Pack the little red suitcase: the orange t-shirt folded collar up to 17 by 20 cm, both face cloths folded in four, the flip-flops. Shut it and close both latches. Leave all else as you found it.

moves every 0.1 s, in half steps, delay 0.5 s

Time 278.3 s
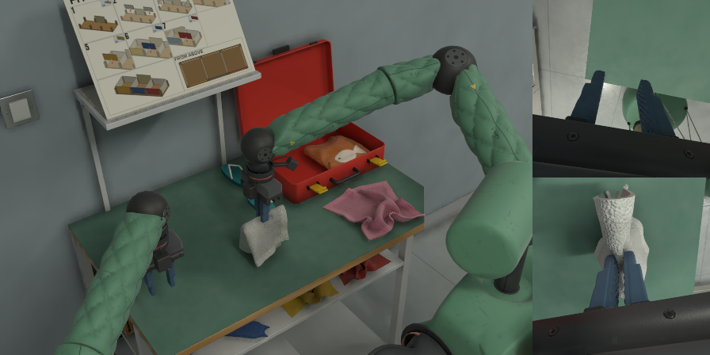C535 R493758572500600500560500420008e612675605 L436758513501600500583500555036e421723390

R554460567502504501500e556498511
R550466568502504501500
R550468571502504501500
R548474570504502501500
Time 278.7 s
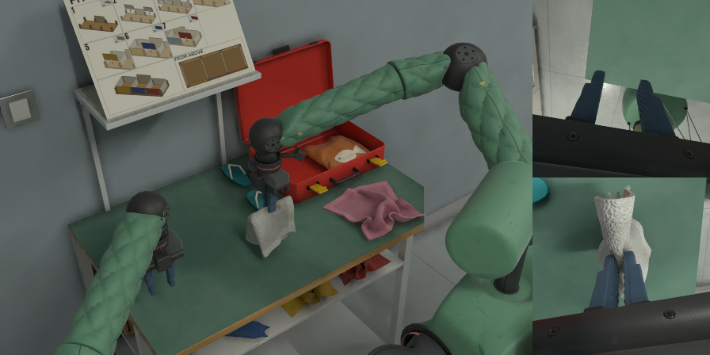C535 R500752580499600501559501419008e622672607 L436758513501600500583500555036e421723390

R549476575506502502500
R549478578507502504500
R551478588508502506500
R550480590508500506500
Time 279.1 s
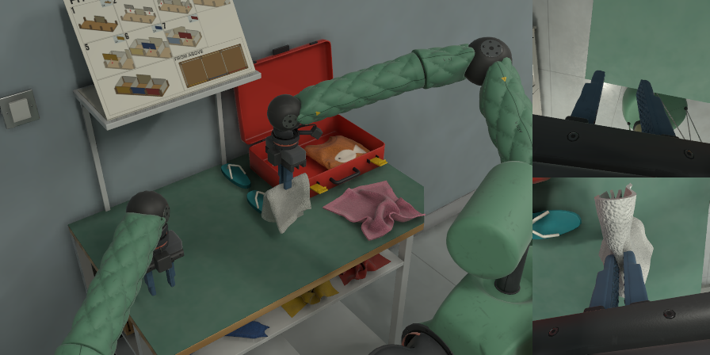C535 R510745594498600501556502417008e636672609 L436758513501600500583500555036e421723389

R544482590509500505500e539512507
R536484588509500505500
R524486586509500505500
R510492582509500505500
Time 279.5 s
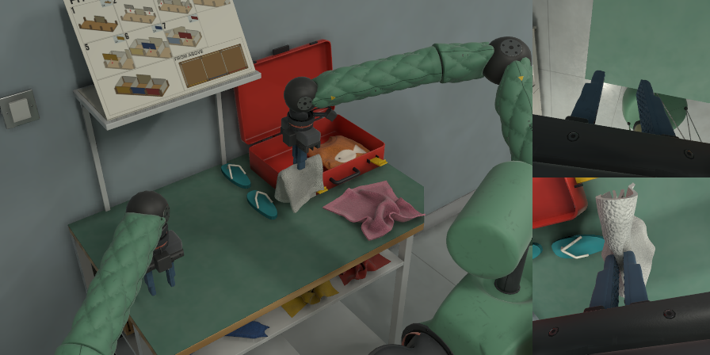C535 R519742608496600505555506417008e645673610 L436758513501600500583500555036e421723389

R497494578510500506500
R482498577512500508500
R473498582513500509500e464514509
R464502585513500509500e454516508
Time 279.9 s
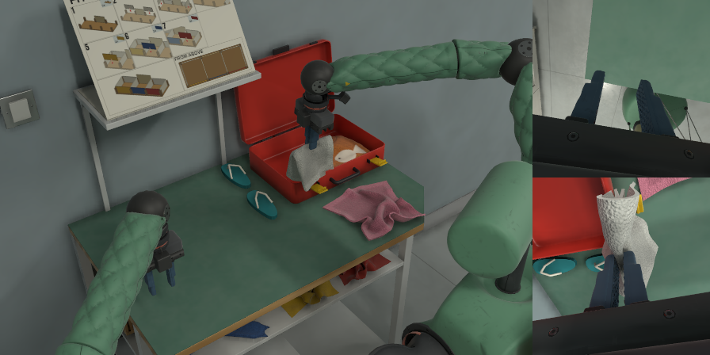C535 R527738629492599511555514418008e658675612 L436758513501600500583500555036e421723389

R460502587513500509500e447522510
R456506586513500509500e441526511
R454506582513500509500
R455516575512500508500
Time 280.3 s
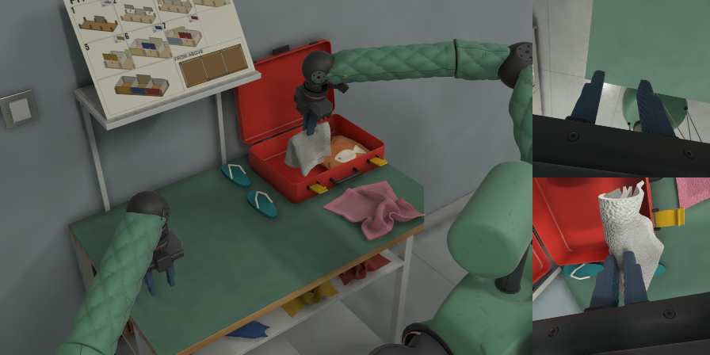C535 R524738644488598517554521419007e657678613 L436758513501600500583500555036e421723389

R457524569509500508500
R457538566508500506500
R460546563509500505500
R469544549507500504500
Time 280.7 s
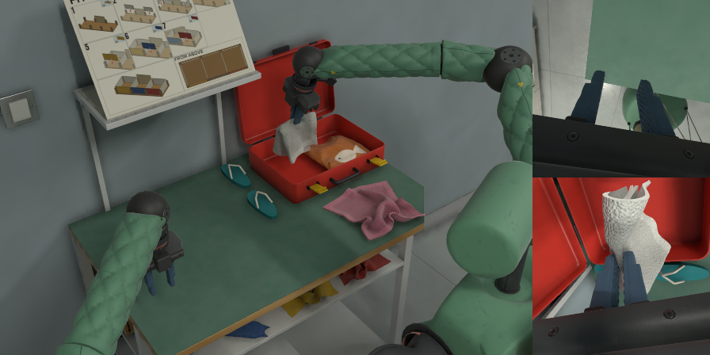C535 R515739662483595525553531421007e649680615 L436758513501600500583500555036e421724389

R480534533505500504500
R491516516
hold
R501496498
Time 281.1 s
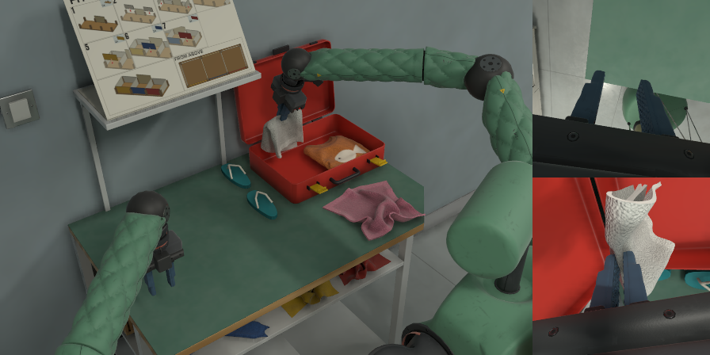C535 R505748678479593531552538423007e636688617 L436758513501600500583500555036e421724389

R501496498502500501500
hold
R503498500502500501500
hold
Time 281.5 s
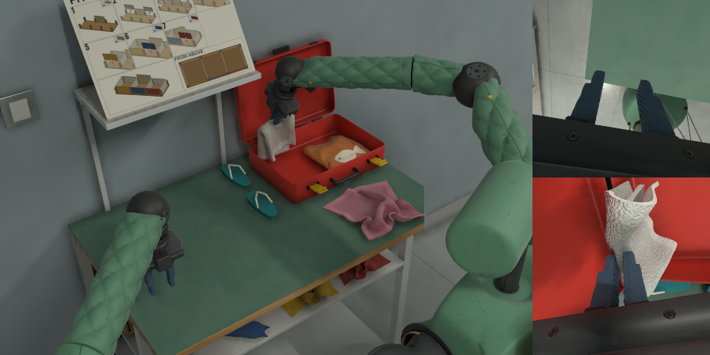C535 R502753683478592533551539424007e633692618 L436758513501600500583500555036e421724389

hold
hold
hold
R504498498
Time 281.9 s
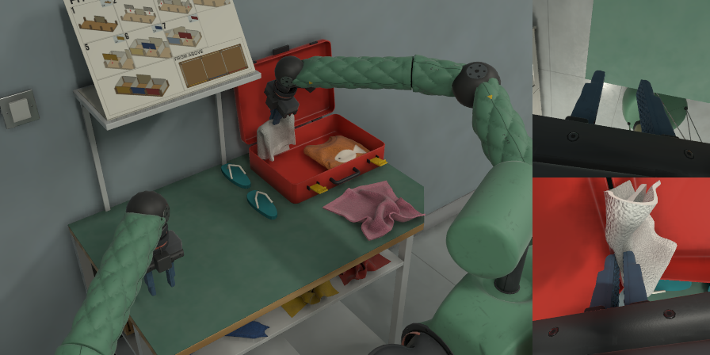C535 R502753683477592533551540424007e633692618 L436758513501600500583500555036e421724389

R504508498
R504520498502500501500e482514503
R503536497
R505540494503500503500
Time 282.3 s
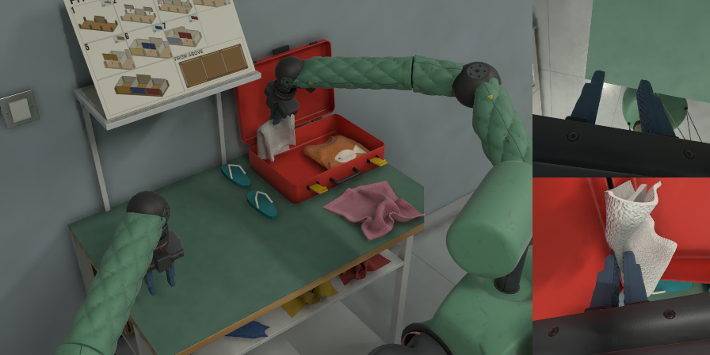C535 R502753683477592533551540424007e633692618 L436758513501600500583500555036e421724389

R509540489503500503500
R513530485503500503500
R520524473503500503500
R527520465503500503500
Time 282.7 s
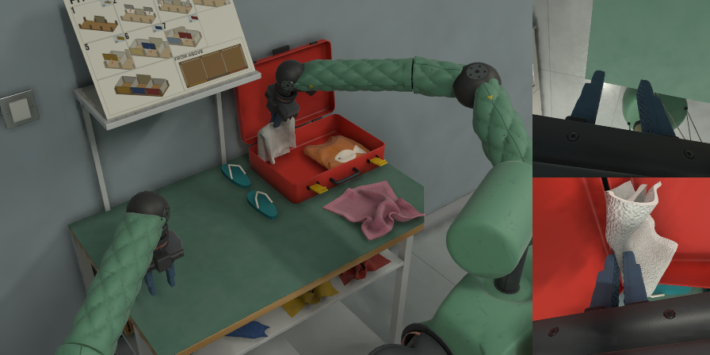C535 R502756683477591534551541424007e633692618 L436758513501600500583500555036e421724389

R529516459503500503500
R531518458503500503500
R529522459503500503500e519500503
R525526464503500503500
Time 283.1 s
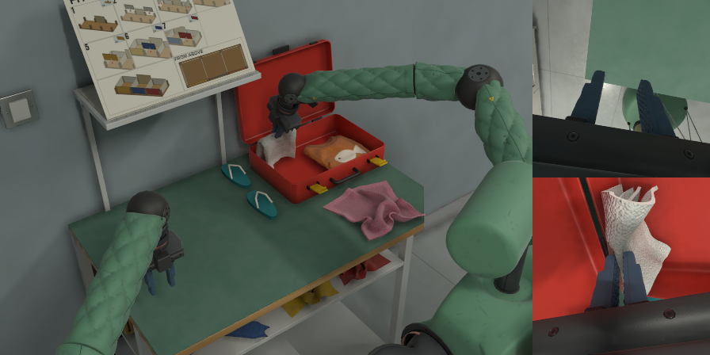C535 R503764680476591535550542425007e635695619 L436758513501600500583500555036e421724389

R524526468503500503500
R524530468505500504500
R523528467
R523526470506500502500
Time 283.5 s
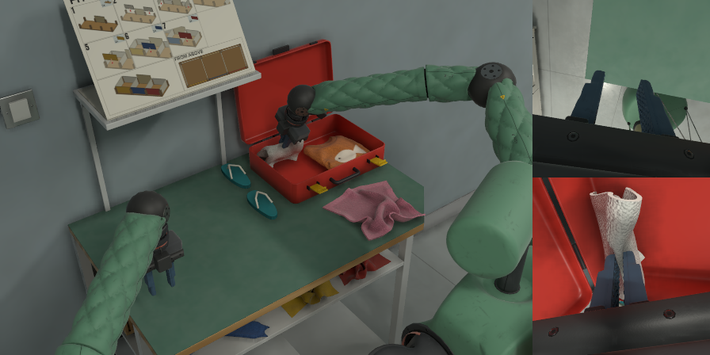C535 R509768672475589537549545426007e643694620 L436758513501600500583500555036e421724389

R523528470507500504500
R520528470506498505500
R518524476506500505500
R514516483505500504500e502524507
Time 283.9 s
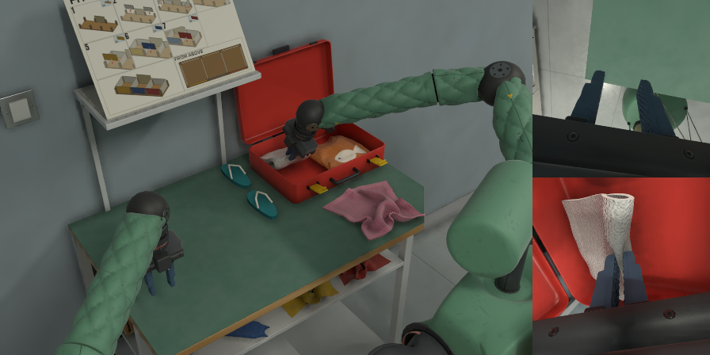C535 R514776664473588540548548427007e650693620 L436758513501600500583500555036e421723389

R508508491e498520506
Re490516505
hold
hold
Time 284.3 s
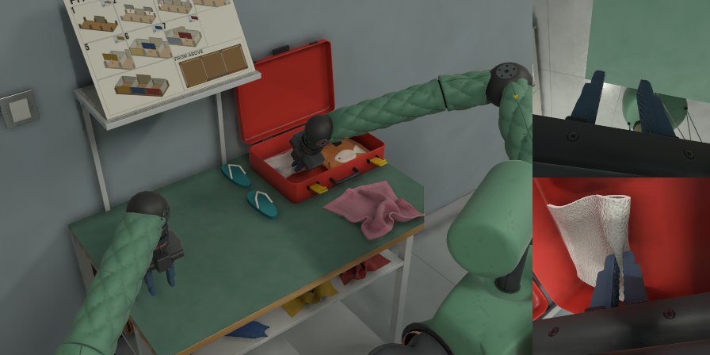C535 R518781659470585543548552429007e654694620 L436758513501600500583500555036e421723389

hold
R503496500502500501500
hold
hold
